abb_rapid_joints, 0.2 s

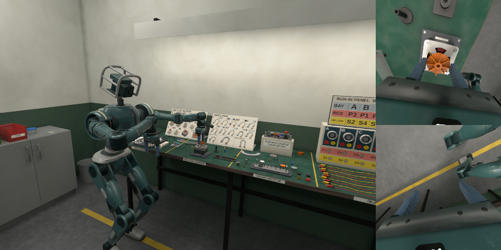R joints 86 24 -81 123 -90 99 -157, 319 -41 127, 2 0 -100, -97 26 -2, 100. L joints 64 59 -52 91 -104 104 25, 484 376 107, 2 1 -100, -2 -100 -1, 57. Torso joints 335. Base. Camera 1085 -1036 611, -44 87 -23, 89 46 2
T_ROB_R: MoveAbsJ [85.7,23.8,-80.9,122.9,-90.3,98.7,-156.6], vmax, fine, tool0;
T_ROB_R: g_MoveTo 99.6;
T_ROB_L: MoveAbsJ [63.7,58.8,-52.2,91.5,-104.3,104.2,25.2], vmax, fine, tool0;
T_ROB_L: g_MoveTo 56.7;
Set_torso [334.6];
Set_base [0.0,0.0,0.0];

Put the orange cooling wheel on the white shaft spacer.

T_ROB_L: MoveAbsJ [63.2,58.8,-52.3,91.4,-104.4,103.7,25.2], vmax, fine, tool0;
T_ROB_L: g_MoveTo 46.2;
